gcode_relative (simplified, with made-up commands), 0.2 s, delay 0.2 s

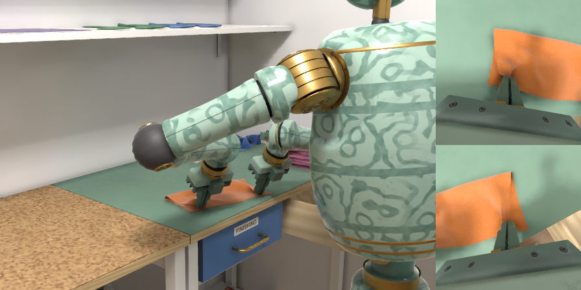R 446 -6 820, 49 -6 -87, -12 -99 0, 2. L 467 191 819, 49 -7 -87, -12 -99 1, 2. Base. Camera -598 1001 1312, 75 -61 -24, -63 -78 0

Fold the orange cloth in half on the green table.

T1 G91 G1 X0.2 Y-2.0 Z-0.8 A0.0 B0.0 C0.0 S9.0
T2 G91 G1 X0.5 Y2.2 Z-0.4 A0.0 B0.0 C0.0 S9.5
